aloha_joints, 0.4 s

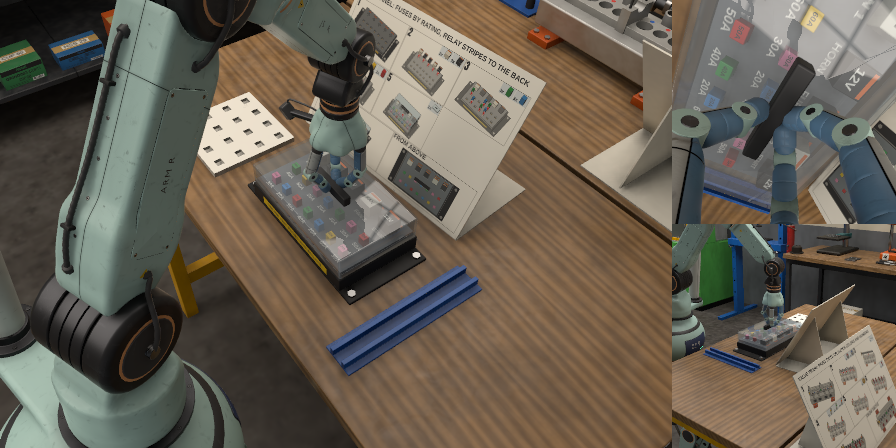R joints -9 19 111 -1 44 22, 421 76 100, -3 1 -100, 98 -22 -4, 7, tips 0 -21 146, 6 4 146, -6 4 145. Torso joints 269. Base. Camera -134 -439 861, 48 45 -76, 68 -73 0
[-0.166, 0.327, 1.934, -0.011, 0.772, 0.389, 0.05, 0.000, -0.021, 0.146, 0.006, 0.004, 0.146, -0.006, 0.004, 0.145, 0.269, 0.000, 0.000, 0.000]

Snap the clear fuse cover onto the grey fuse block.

[-0.164, 0.323, 1.933, -0.012, 0.777, 0.388, 0.06, 0.000, -0.022, 0.146, 0.007, 0.005, 0.146, -0.007, 0.005, 0.145, 0.269, 0.000, 0.000, 0.000]
